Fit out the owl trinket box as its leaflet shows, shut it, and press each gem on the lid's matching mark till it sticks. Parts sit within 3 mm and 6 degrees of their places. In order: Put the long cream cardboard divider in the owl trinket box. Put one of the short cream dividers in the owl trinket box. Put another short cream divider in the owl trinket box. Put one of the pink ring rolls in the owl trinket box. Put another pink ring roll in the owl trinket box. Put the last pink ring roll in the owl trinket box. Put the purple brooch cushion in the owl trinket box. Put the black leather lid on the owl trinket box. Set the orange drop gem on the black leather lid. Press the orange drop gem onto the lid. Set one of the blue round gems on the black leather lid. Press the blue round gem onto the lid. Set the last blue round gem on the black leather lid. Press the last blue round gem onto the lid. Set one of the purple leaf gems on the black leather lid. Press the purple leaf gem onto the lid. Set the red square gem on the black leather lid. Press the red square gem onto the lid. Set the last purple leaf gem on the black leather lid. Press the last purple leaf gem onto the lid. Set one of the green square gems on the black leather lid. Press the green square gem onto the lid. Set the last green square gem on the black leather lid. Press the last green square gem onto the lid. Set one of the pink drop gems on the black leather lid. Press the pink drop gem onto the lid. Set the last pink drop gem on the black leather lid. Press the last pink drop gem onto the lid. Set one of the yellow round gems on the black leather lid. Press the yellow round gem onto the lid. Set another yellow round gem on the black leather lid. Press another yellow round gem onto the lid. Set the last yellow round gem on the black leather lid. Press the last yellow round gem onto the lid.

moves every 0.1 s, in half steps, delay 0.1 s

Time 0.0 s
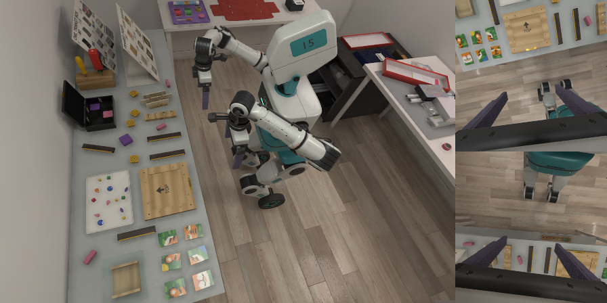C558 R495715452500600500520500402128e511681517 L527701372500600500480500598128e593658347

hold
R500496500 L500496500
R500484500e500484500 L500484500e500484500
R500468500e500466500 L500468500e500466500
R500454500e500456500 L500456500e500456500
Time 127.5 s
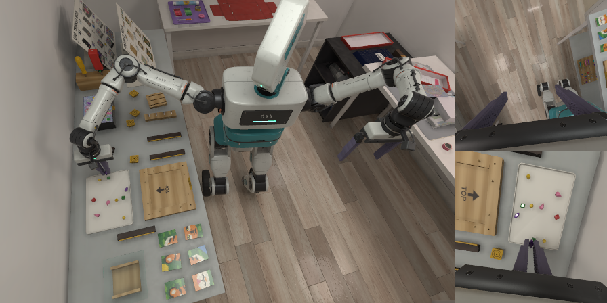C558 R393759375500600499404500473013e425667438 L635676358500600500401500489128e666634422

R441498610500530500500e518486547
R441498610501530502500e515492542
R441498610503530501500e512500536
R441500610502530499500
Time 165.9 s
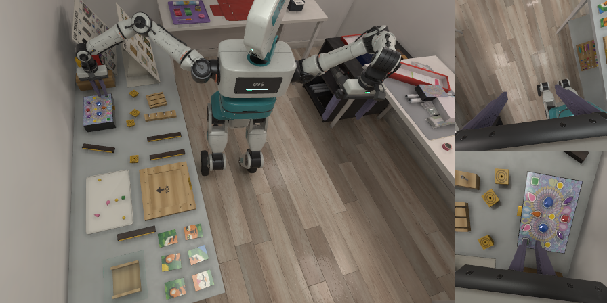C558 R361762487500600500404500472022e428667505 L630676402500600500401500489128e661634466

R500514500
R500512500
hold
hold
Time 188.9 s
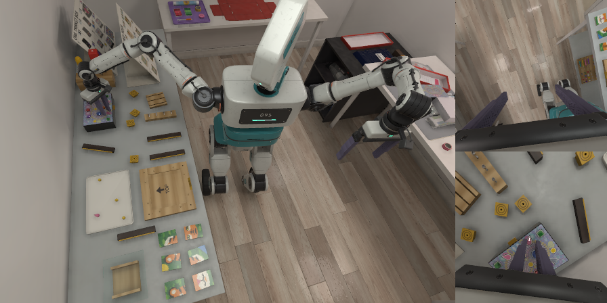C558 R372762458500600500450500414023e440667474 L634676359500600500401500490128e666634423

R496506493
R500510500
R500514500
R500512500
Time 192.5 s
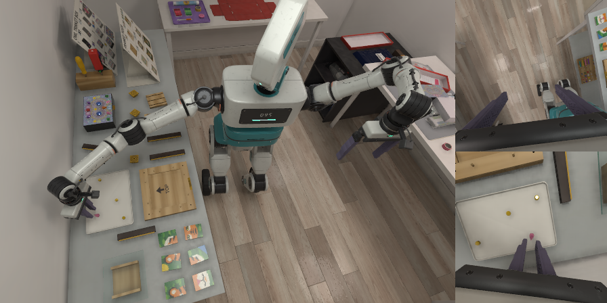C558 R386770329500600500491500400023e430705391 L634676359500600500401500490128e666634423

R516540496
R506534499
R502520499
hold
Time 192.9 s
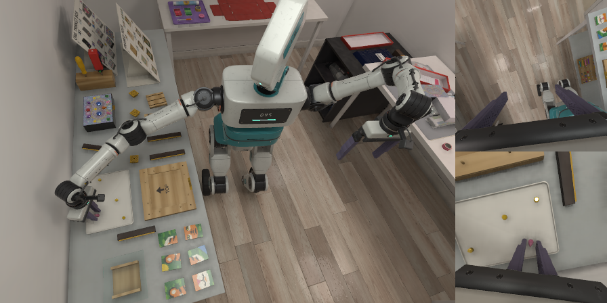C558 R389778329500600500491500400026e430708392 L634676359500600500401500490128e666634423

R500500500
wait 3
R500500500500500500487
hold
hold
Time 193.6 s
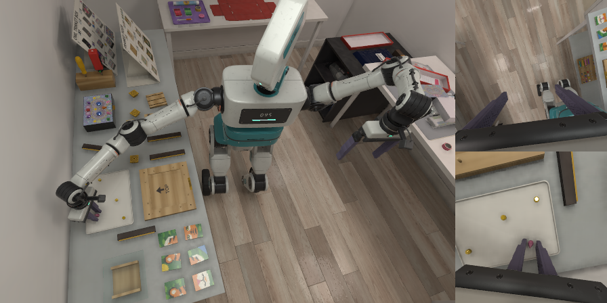C558 R389778329500600500491500400026e430708392 L634676359500600500401500490128e666634423

hold
hold
hold
R500478500
R499452503
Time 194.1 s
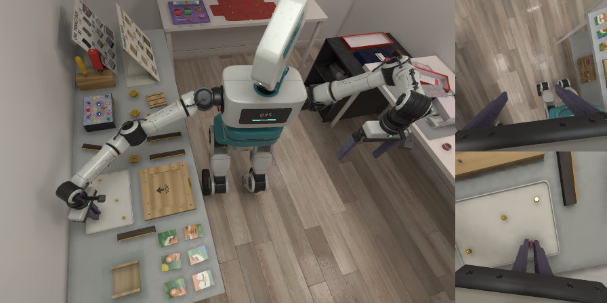C558 R389778329500600500491500400015e430708392 L634676359500600500401500490128e666634423

R498426517500504500500
R495418537500508500500
R487440573500516500500
R483468603500522500500
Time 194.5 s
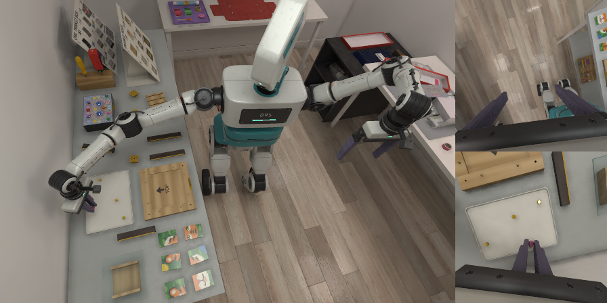C558 R388763335500600499487499401015e426703398 L634676359500600500401500490128e666634423

R484484618499526498500e471388620
R488490620501528497500e494380603
R487494623501528497500e509398588
R482494623499528498500e517418582
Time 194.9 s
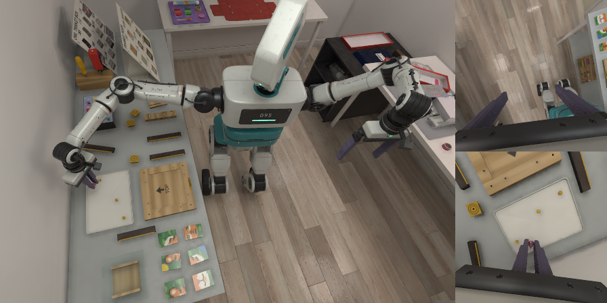C558 R384759360499600500468500405015e420681422 L634676359500600500401500490128e666634423

R480496624501528497500
R481496621501528497500
R483496620499526498500
R483494620499526498500
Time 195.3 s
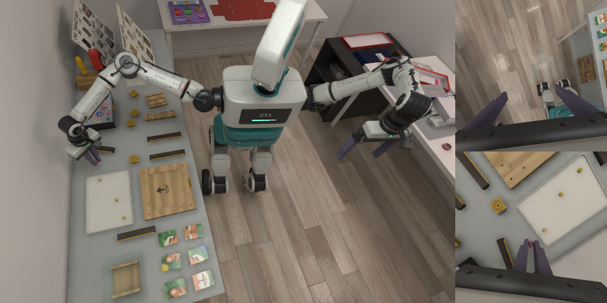C558 R380758387499600500448499414015e425666439 L634676359500600500401500490128e666634423

R481494621502528499500
R481496621502532499500
R483498620502538499500
R483498620502542499500
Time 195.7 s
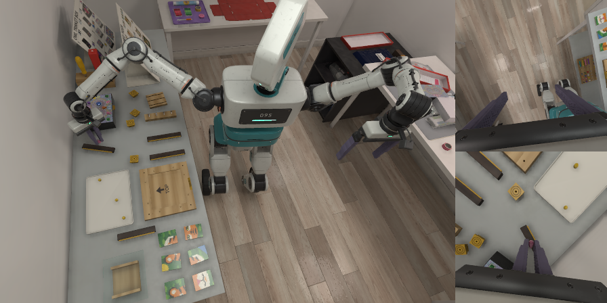C558 R377757414500600499430500429015e431660453 L634676359500600500401500490128e666634423

R483498620500550500500e525496546
R483500620500556500500e521502543
R484504622502562499500e518504533
R483506620502568499500e514508526
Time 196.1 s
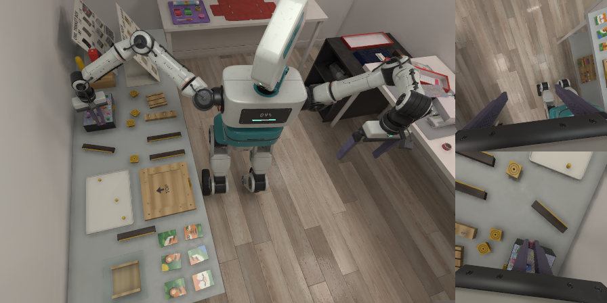C558 R373757440500600499408500461015e437659463 L634676359500600500401500490128e666634423

R484504618503574501500e510512522
R484504613503576501500
R487506602500572500500
R490506587500564500500
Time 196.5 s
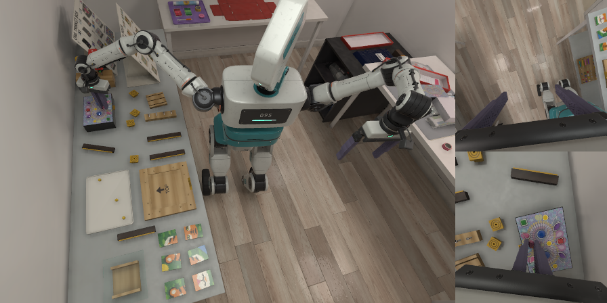C558 R369759466500600499401500517015e439662469 L634676359500600500401500490128e666634423

R491506564503548501500
R493504542503532501500
R496500522502516499500
hold
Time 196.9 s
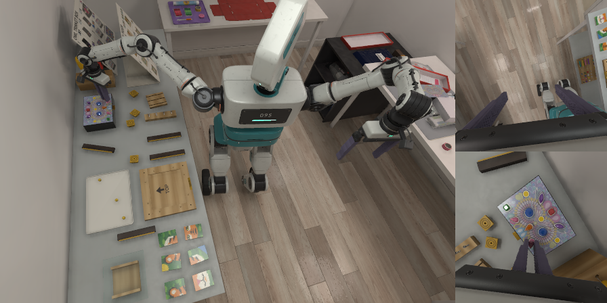C558 R368760479500600500412500548015e438666471 L634676359500600500401500490128e666634423

R499500498501500502500
hold
R500500500
R500502500
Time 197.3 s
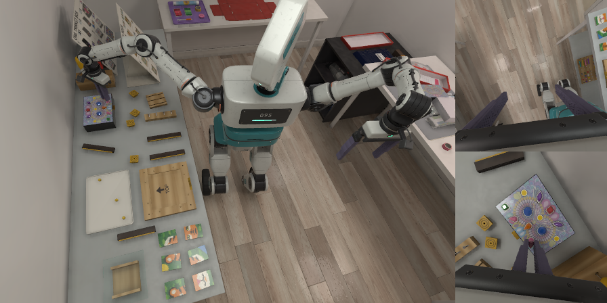C558 R368759479500600500413500549015e438666471 L634676359500600500401500490128e666634423

R500514500
R500524500
R500526500
R500522500
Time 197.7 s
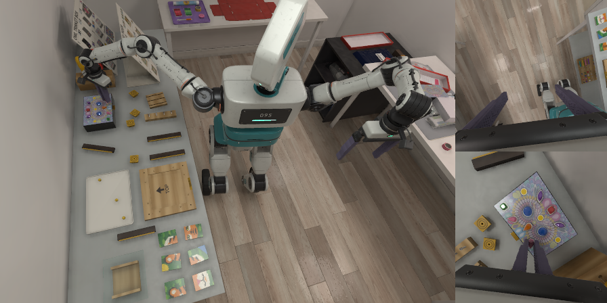C558 R368763479500600500413500549015e438668471 L634676359500600500401500490128e666634423

hold
R500504500
hold
hold
R500500500499498498508
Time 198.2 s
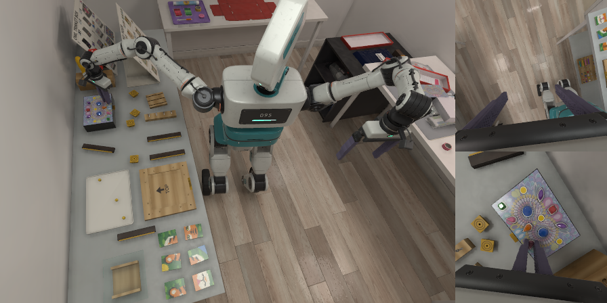C558 R368765479499600500413500549015e437670471 L634676359500600500401500490128e666634423

hold
R500500500500500500500
hold
hold
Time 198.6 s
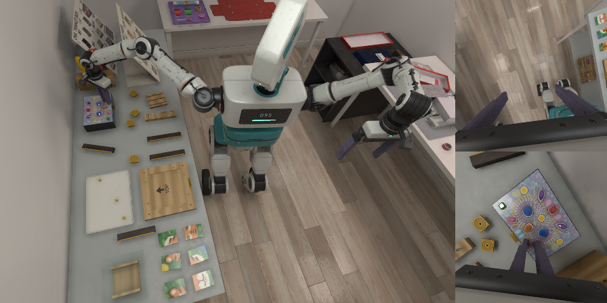C558 R368765479500600500412500548023e437670471 L634676359500600500401500490128e666634423

hold
R498498501
R498488501
R502480499
R508484498
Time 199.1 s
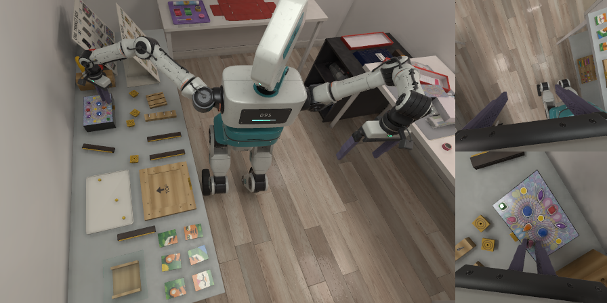C558 R368764479500600500412500548023e437670471 L634676359500600500401500490128e666634423

R512492493
R516498491
R517502493
R512506496
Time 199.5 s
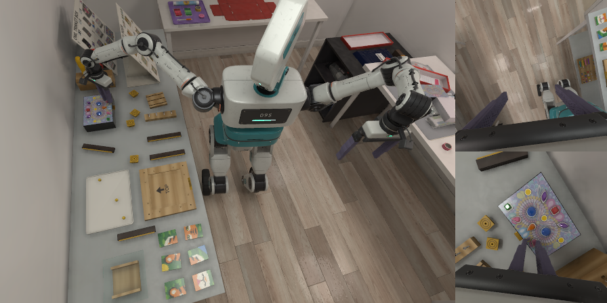C558 R371762478500600500412500548023e439666471 L634676359500600500401500490128e666634423

R504510498
R500512500
R500512500
R500514500
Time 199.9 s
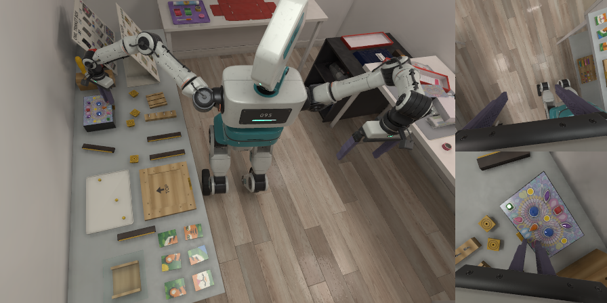C558 R371763477500600500412500548022e440665472 L635676359500600500401500490128e666634423

hold
hold
R500484500
R502460492
R513458457500488500500
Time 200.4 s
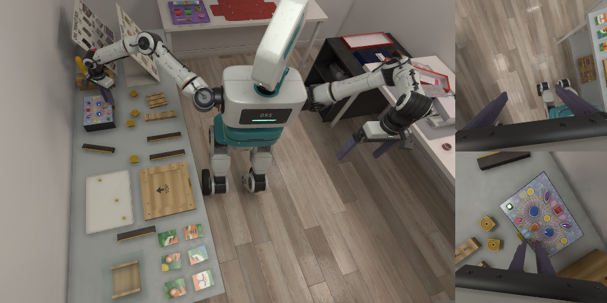C558 R371762477500600500412500548023e440665472 L634676359500600500401500490128e666634423

R525476416500476500500
R532494394500470500500
R532502387500468500500
R533504384498468501500
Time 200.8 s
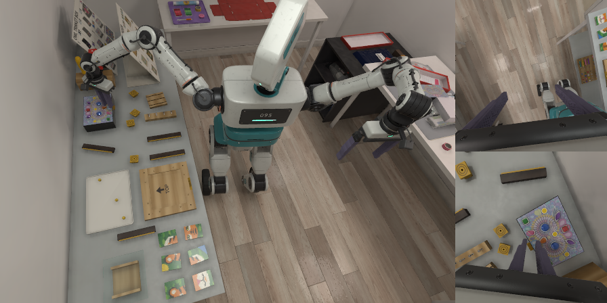C558 R376756462499600500406499534023e443655468 L634676359500600500401500490128e666634423

R535504384497468499500
R535504384499468498500
R534506382500468500500
R534506382499468498500
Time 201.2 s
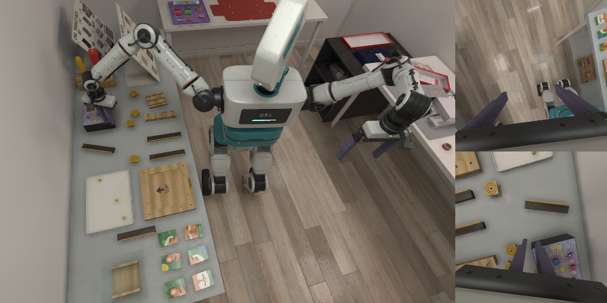C558 R383757436499600500401499510023e442649460 L634676359500600500401500490128e666634423

R533504384499468498500
R534504386499468498500
R533504384498468501500
R535504384498468501500
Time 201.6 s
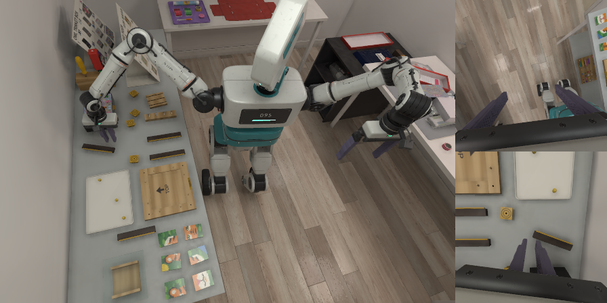C558 R391758410500600501401500485023e438647450 L634676359500600500401500490128e666634423

R535504384499466498500e471522454
R533504384499466498500
R533504384498468501500
R533504384498468501500
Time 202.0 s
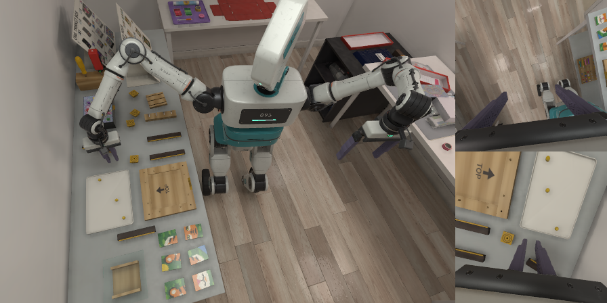C558 R399759385500600500408500461023e432651439 L634676359500600500401500490128e666634423

R533504384499468498500
R533506384499468498500
R532506387498468501500
R525502412498476501500
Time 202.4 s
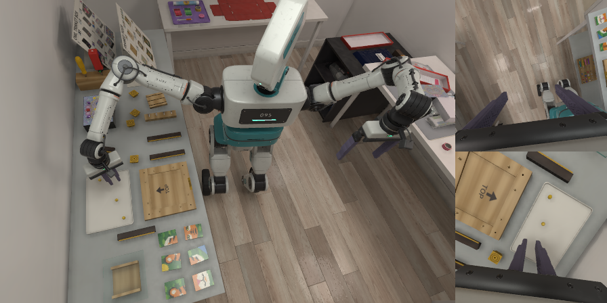C558 R406760359500600501420501439023e426662425 L634676359500600500401500490128e666634423

R517500439498484501500e484566470
R514500449498486501500e485578481
R515502451497486499500e487604480
R513506452498488501500e496648468
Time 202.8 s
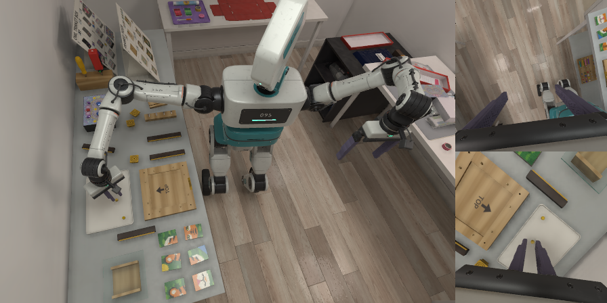C558 R411760344500600500431500428023e421678416 L634676359500600500401500490128e666634423

R513516448498488501500e515652447
R516530441500484500500e531616431
R516536453501486502500
R509538479
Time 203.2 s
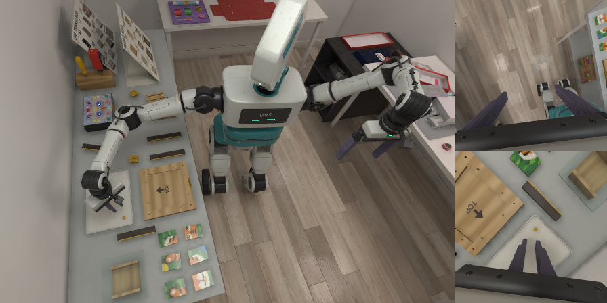C558 R414764332501600500439501421023e424707406 L634676359500600500401500490128e666634423

R500528496
hold
R500502500
hold
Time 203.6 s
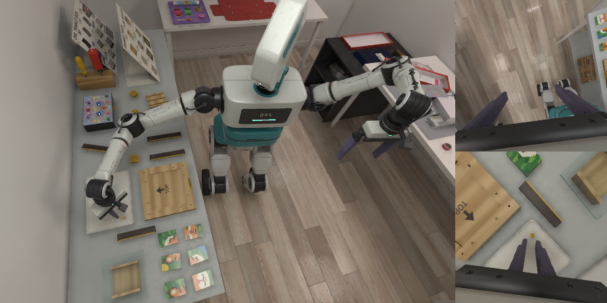C558 R415770330500600500441500420023e426711403 L634676359500600500401500490128e666634423

hold
R505510493
R515528485500496500500
R516538487
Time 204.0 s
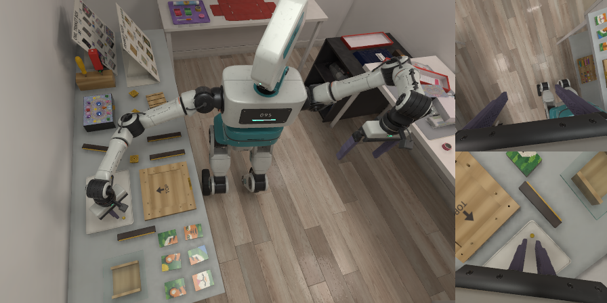C558 R415771329500600500441500420023e426712403 L634676359500600500401500490128e666634423

R508538494
R502526499
hold
hold
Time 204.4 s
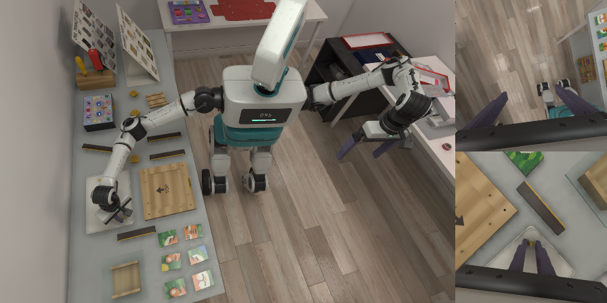C558 R417778327500600500442500419023e428715401 L634676359500600500401500490128e666634423

R500498500497500499488
R500500500
R500500500500500500500
hold
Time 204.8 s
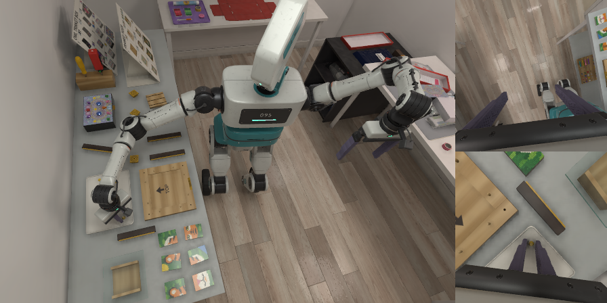C558 R417778327500600499442499419023e427715402 L634676359500600500401500490128e666634423

hold
hold
R500476500
R498450501
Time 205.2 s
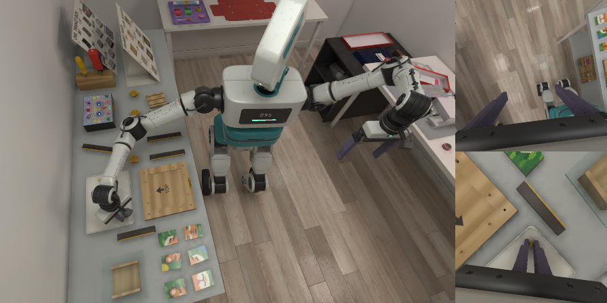C558 R417778327500600500442500419013e427715402 L634676359500600500401500490128e666634423

R492426515
R484418534
R474444553500498500500
R471478564500496500500
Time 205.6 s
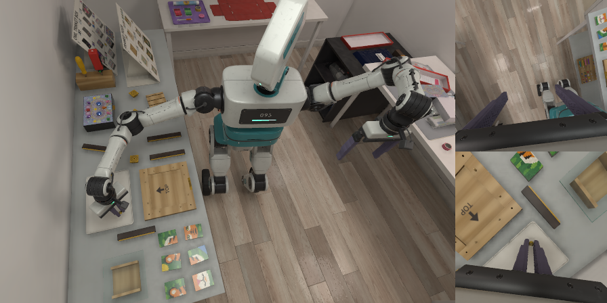C558 R415764331500600499442499419013e424707405 L634676359500600500401500490128e666634423

R470492566e486340562
R467492577501498497500e508342548
R450494602e519366560
R442496613499498498500
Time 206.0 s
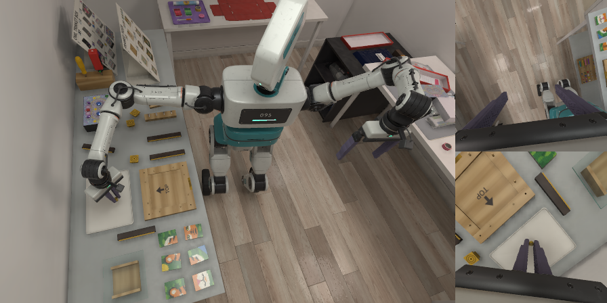C558 R409761346500600500444500417013e421677418 L634676359500600500401500490128e666634423

R443500613
R445500613502498499500
R446500615503496501500
R445500614
